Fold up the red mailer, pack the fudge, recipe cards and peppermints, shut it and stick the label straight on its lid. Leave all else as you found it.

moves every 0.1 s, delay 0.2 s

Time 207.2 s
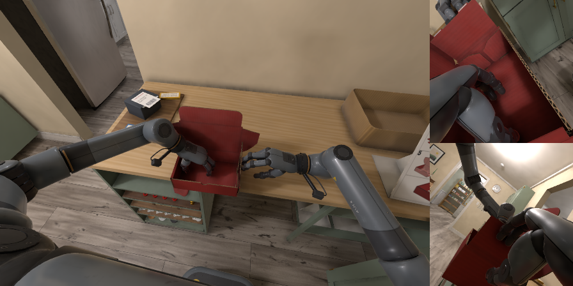C549 R527628328426566511435425510053t517512623i527581625m506583625r487540567e597610238 L486647341501600501400501507063t517493624i527414625m506413625r487460567e396581292 E512550

R483509504499500492500m500503500
R484509504498500488500
R487508504497500485500t500501500i500499500m500501500
R490507503497500483500
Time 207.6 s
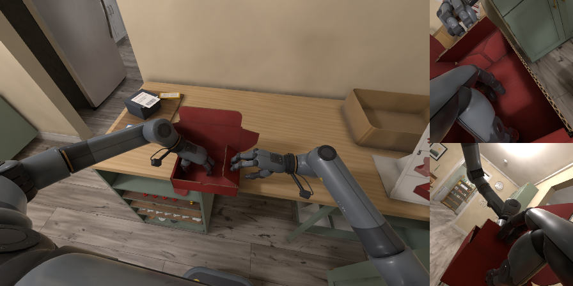C549 R520632329435575510425434511056t517511623i527583625m506585624r487540567e597609241 L486647341502600501400502507061t517492623i527414625m506414625r487460567e396582292 E512550

R493507502497500482500i500499500m500499500
R494507502497500482500t500507500i500497500m500497500r500500499 Lt501496500i500500499
R495507502497500482500t501515499i500494500m500493500r500500497 Lt501497500
R496507502497500482500t502525496i499488499m500488498
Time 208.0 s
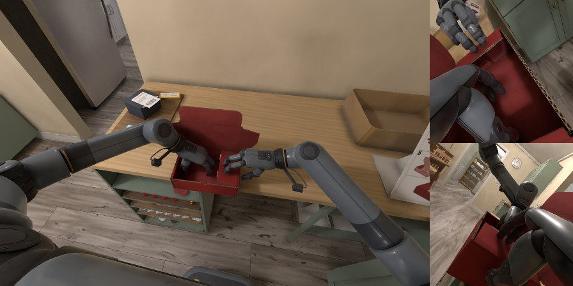C549 R518635329458590506411457514051t517514623i527581625m506583624r487540567e601604247 L486647341502600501400502507061t517492623i527414625m506414625r487460567e396582292 E512550

R497507502497500481500i499489499m500489498r500500497 Lt501497501
R497507502497500482500t501509498i500494499m500494499r500500497
R497507501498500483500t500509498i500494499m500494500r500500497
R497507501498500483500t500508499i500494499r500500497 Lt501497500
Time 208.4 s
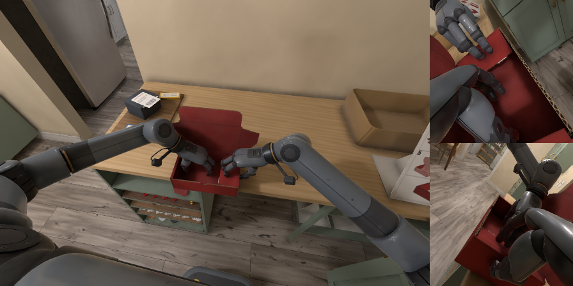C549 R518638330484599502403484515030t518527622i526573624m506574623r487540563e602599256 L486647341501600501400501507061t517492624i527414624m506414625r487460567e395582292 E512550

R497508502497500484500t500508499i500494499m500495500r500501498
R498508502497500484500t501509499i500494500m500496500
R499507501498500488500t501511498i500495500m500496500 Lm500503500
Rt501513497i500495499m500496499 Lt501498500
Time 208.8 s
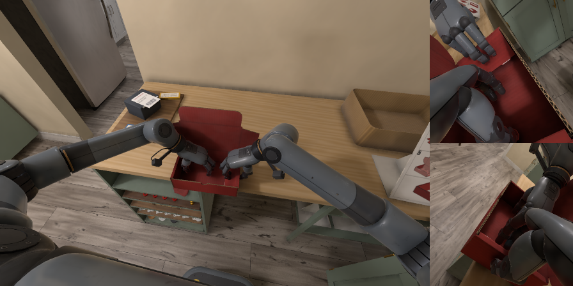C549 R519639330506600499401506516023t517529622i525568623m506570623r487541560e600596264 L486647341501600501400501507061t517492624i527414624m506414625r487460567e396582292 E512550

R498503501499499499500t501513497i500494499m500495499r500501499
Rt500510498i500496500m500497500r500501498
Rt500505499i500498500m500500501r500501497
Rt500502500i500500501m500503501 Lm500503501
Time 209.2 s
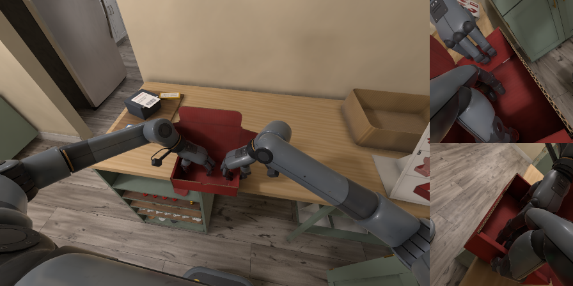C549 R519640330511599499402511515017t517532622i525565624m506566623r487542559e599595265 L486647341501600501400501507061t517492624i527414624m506414624r487460567e395581292 E512550

Rt499500500i500501500
R499504501499500499500t501508498i500498500m500498500r500500501 Lt502499500
R501505501499500497500t502520493i500492497m500492497 Lm500503501
R502505501499500496500t502522492i499490497m500490496
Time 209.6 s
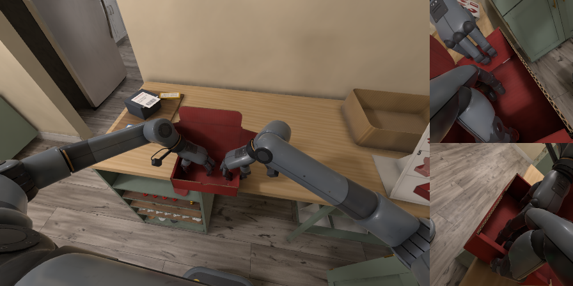C549 R519640329512599498402512516021t516530623i525566624m506568624r486542557e599595266 L486647341501600501400501507061t517492624i527414624m506414624r487460567e396582292 E512550

R502506501499499495500t502523492i499489497m500490496 Li500500501
R503506501498499496500i499489497m500489496
R504506501498500497500t503524491i499488497m500488496r500500499 Lm500503501
R504506501499500498500t503525490 Lt502500500
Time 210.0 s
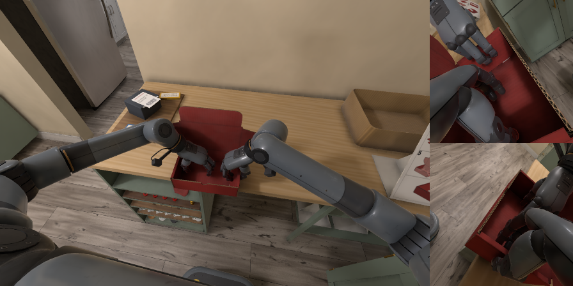C549 R520641330518598498403518515016t516533622i525565624m506566623r487542558e598594268 L486647341501600501400501507061t517491623i527414625m506413625r487460567e396582292 E512550

R505506501499500498500i499488497m500488496 L498511499t502501501
Rt503526489i499487496m500487496
R506506501
R507505501 Lt502501500i500500499m500503500
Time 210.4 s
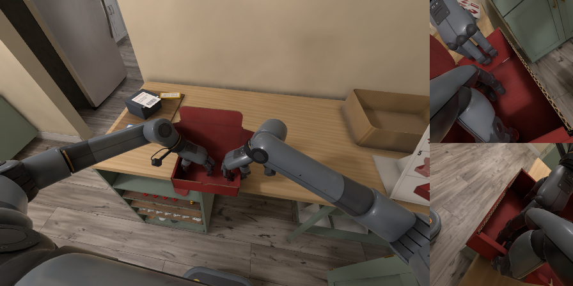C549 R520640329519598498403519515016t516533622i525565624m506567623r487542557e599594268 L486647341502600501400501507061t517491624i527414625m506414625r487460567e396582292 E512550

Lt502502500
R507504501
hold
R507504501m500485494r500501499
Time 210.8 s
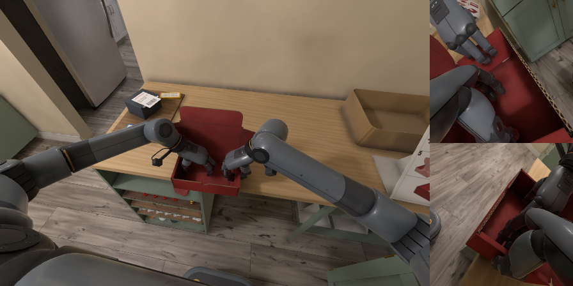C549 R521640329518598498403518515016t516534622i525566624m506568624r487542557e599594267 L487647341501600501400501507061t517492624i527414624m506414624r487460567e396582292 E512550

Lt502502500
hold
Lt501503499
Lt501503500
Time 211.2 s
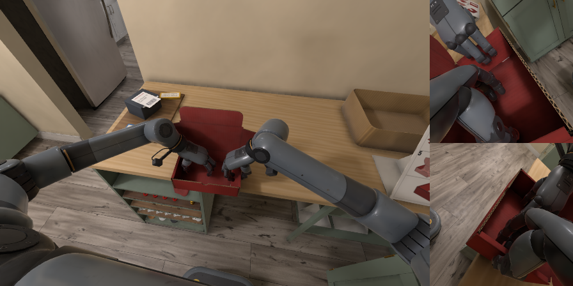C549 R521640329518598498403518515015t516535622i525566624m506568624r486543556e599594267 L487647341501600501400501507061t517492624i527414624m506414624r487460567e396581292 E512550

L496511499499499501500
hold
Lt501504500
hold
hold
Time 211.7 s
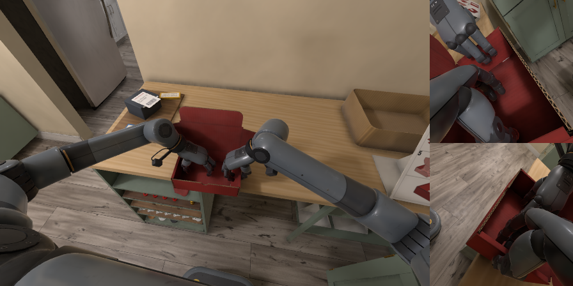C549 R521640329518598498403518515015t516535622i525566624m506568624r486543556e599594267 L486647340501600501400501506061t517492623i527414624m506414624r487460567e396582292 E512550

hold
hold
Lt501505500
hold
Rt503523490m500484494 Lm500503501
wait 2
R507504501
Lt500506501
hold
R508503500
hold
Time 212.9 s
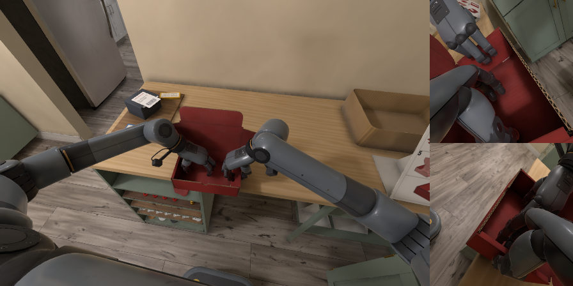C549 R521640329518598498403518515015t516535622i525566624m506568624r486543556e599594267 L487647340501600500400501506061t517492624i527414624m506414625r487460567e396581292 E512550

hold
R506503501 Lt500506499
hold
R506503501499500497500
Lt500505499
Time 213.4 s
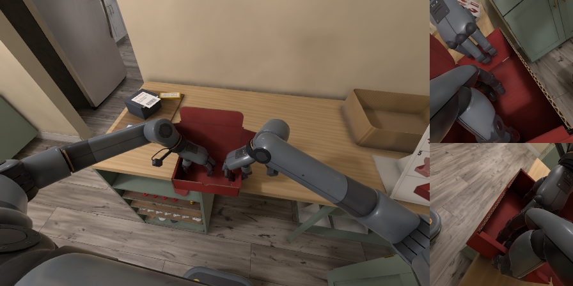C549 R521640329518598498403518515015t516535622i525566624m506568624r486543556e600594267 L487647340501600500400501506063t517493624i527414624m506413625r487460567e396581292 E512550

Lt500504499
Lt500503499
R507503501
Lt500501500
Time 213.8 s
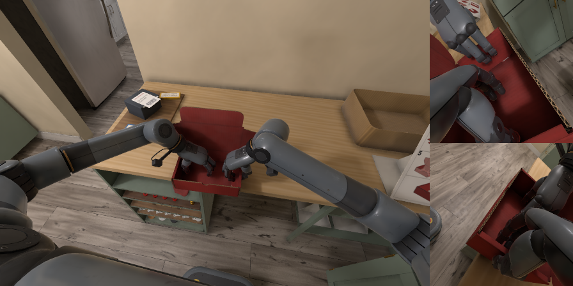C549 R522640329519598498403519515015t516535622i525566624m506568624r486543556e600594267 L486647340502600500400502506066t517496623i527414624m506413625r487460567e396582292 E512550

R506502501 Lm500505500
R506502501 Lt500499500m500506500
hold
Lt500498500m500507500
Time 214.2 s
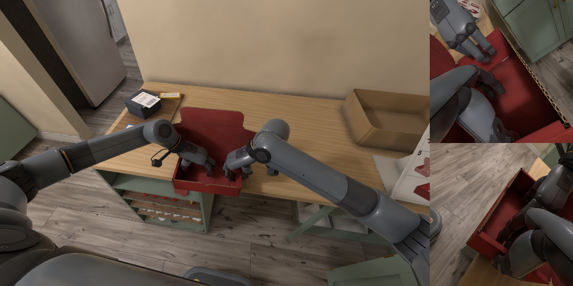C549 R522640329519598498403519515015t516535622i525566624m506568624r486543556e600593267 L486647340502600500400502506067t517496623i527414624m506411624r487460567e396582292 E512550

Lt500497501m500508501
Rt504520491m500485493
Lt500496501i500500501m500508501
Rt503519492i499487496m500487495
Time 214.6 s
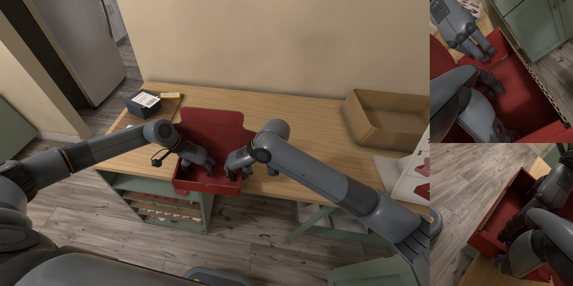C549 R523640329520598497403520515005t516540621i525562623m506562622r486543556e600593267 L486647340502600500400502506066t517496623i527414624m506412624r487460567e396582292 E512550

Lt500495500m500508500
R502500501 Lt499494500
hold
Lt499494500i500501499
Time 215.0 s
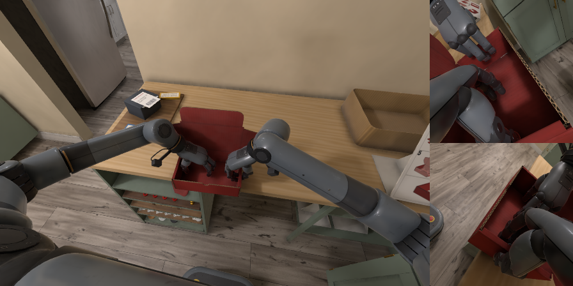C549 R523640329520598497403520515004t516540621i525561623m506561622r486543556e600593267 L486647340502600500400502506065t517495623i527413625m506414625r487460567e396582292 E512550

R503500501 L498511500i500502499
Lt499494501m500502501
R503500501 Li500502500m500501501
hold
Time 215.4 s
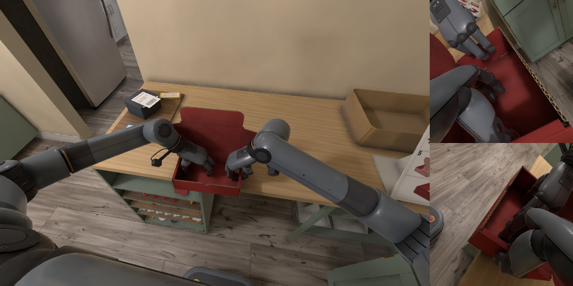C549 R523640329520598497403520515004t516540621i525561623m506561623r486543556e600593267 L486647340501600500400501506062t517494623i527413624m506417624r487460567e396581292 E512550

Lt499494500m500500501
Li500499500m500499501
R503500501
R504500501 Lt499494500i500500501m500498502
R503501501500500503500t503513495i500491497m500490495 L499511500
R502501501500500508500t502507498i500494499m500493497
R501502502501499512500t501504499i500496499m500495498 Lm500498501
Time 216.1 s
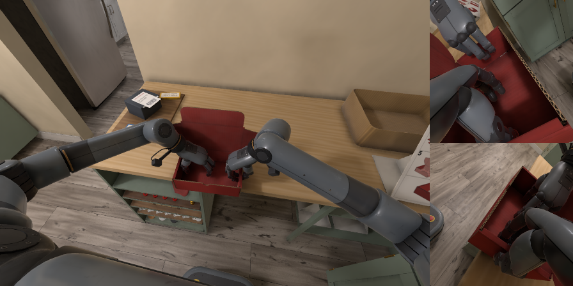C549 R524640329518598497403519515004t516540621i525561623m506561622r486543556e600593266 L486647340501600500400501506061t517492624i527414625m506416625r487460567e396581292 E512550

R499504502502499513500t501502500i500497500m500497499
R499506502501500511500t501501500i500498500m500498500 Lm500497501
R499508502500500506500t501501500i501500500m499500500
R499510502t500504499i500498500m500499501 Lm500496501
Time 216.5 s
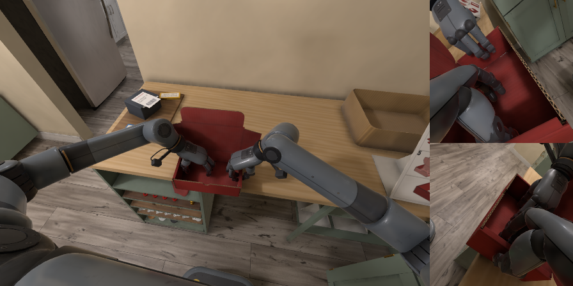C549 R522641329502600500401502514006t517537622i525560624m506560622r486543556e602596261 L486647341501600500400501506061t517492624i527414625m506416625r487460567e396581292 E512550

R499513501t501505499m500499500 Li500500499
R500516501m500500501 Lt500496499m500495500
R501519501
R501520500497500501500r500500502 L499511500m500495501
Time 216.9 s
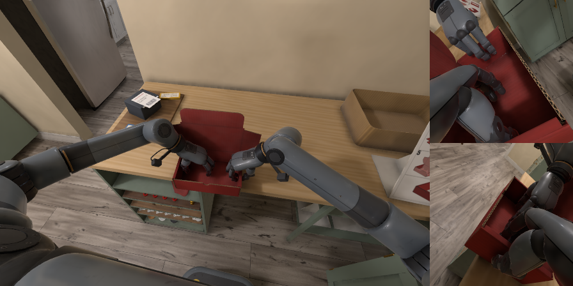C549 R522643330500600502401500514008t517534623i525558624m506559623r486543555e602597260 L486647341501600501400501506061t516492624i527414624m506415624r487460567e396582293 E512550

R502519500t500507498m500501500
Rt500507498i500501500
Rr500500504 Lt501497501i500501501m500495502
Lt501498501
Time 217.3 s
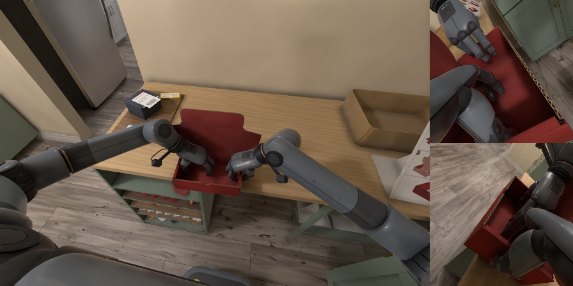C549 R522643331500600504401500514010t517533624i525558624m506560623r486542554e602597260 L486647341501600501400501505061t516491623i527413624m506414624r487460567e396582293 E512550

Li500502501
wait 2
R503512500t501511497i500498499m500499499r500500504 Lt501499500
R503505500t501515496i500496499m500497499r500499503 Lt501500500m500494501
R502501500t501509497i500500499m500499500r500499506 Li500502500
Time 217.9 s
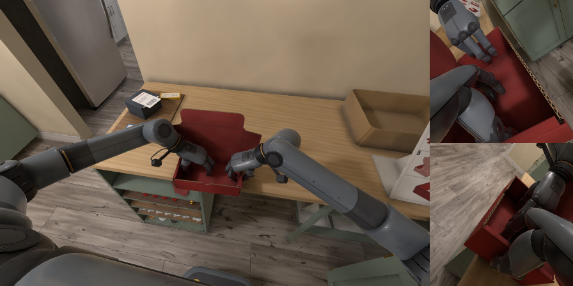C549 R522643330501600504401500514010t517533624i525558624m506560623r486543554e602597260 L486647341501600501400501506061t516491624i527413625m506415625r487460567e396582293 E512550

R501498501t500499499i501506501m500505501r500497506
R500497501t500492500i501510501m500509502r500499507 Lt501500501
R499498501t500490501r500499505 Lm500493501
R499498502r500500507
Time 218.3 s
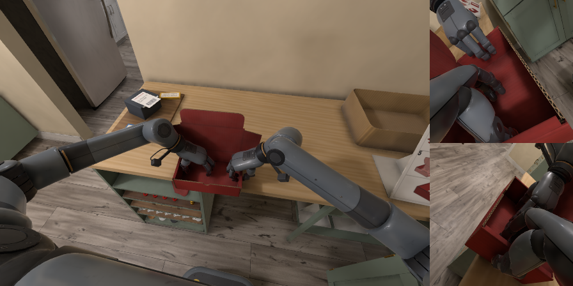C549 R522641329500600501401500514013t517533623i525562624m506563624r487541561e602596260 L485647341501600500400501506061t517492624i527414625m506415624r487460567e395581292 E512550

R499498502t500497500r500499504 Lt501501500m500493501
Lm500493501
hold
Lt501501500
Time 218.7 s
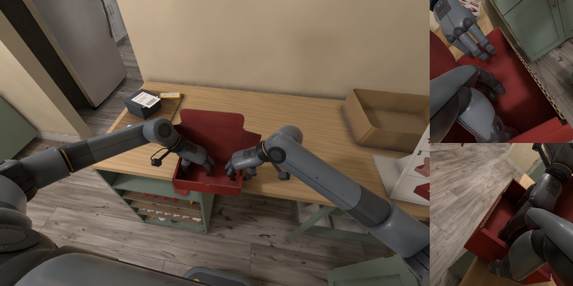C549 R522640329500600500401500514024t517526623i525567624m506567624r487540567e602596260 L486647341501600500400501506061t517492624i527414625m506414624r487460567e396581292 E512550

Lm500493501
R500499501t500497500i500504500m500504500 Lt501502500
R500486501500501500500t500494500i501506500m500506500
R501472502500503500500t500497500i500503500m500503500
R504467501500507500500t500494500i501506500m500506500 Li500501500
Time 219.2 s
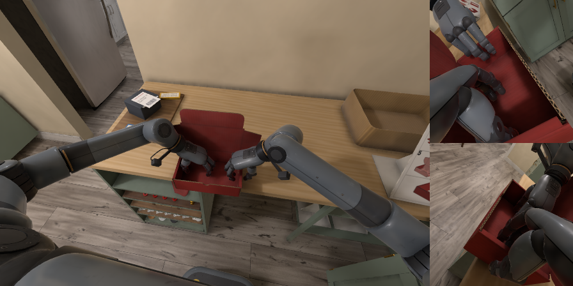C549 R522636329500600500401500515032t517523623i526571624m506571624r487540567e603595260 L486647340501600500400501506061t517492624i527414625m506414624r487460567e396581292 E512550

R507468499500510501500m500504500
R516475496501513503500
R524482493502515505500 L500510500t501505500i500498500m500490501
R529485491502515506500 L507501500t501512500i501492500m500483501
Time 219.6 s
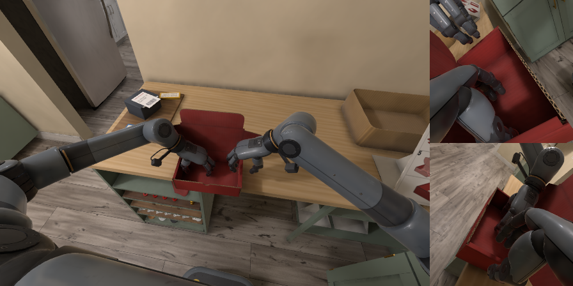C549 R526624328498600502404497529040t517519623i526576624m506576624r487540567e608592256 L486647340501600500400501506062t517492624i527414625m506413624r487460567e396581292 E512550

R530487490502515506500 L515492500501500501500t501519499i501485500m500476500
R531487491502516506500 L517489502507501500500t500512499m500480498
R532486491503516506500 L514491504512503500500t499504500i501494500m500499499
R533486495504514506500 L510496503515505500500t499498500m500508500
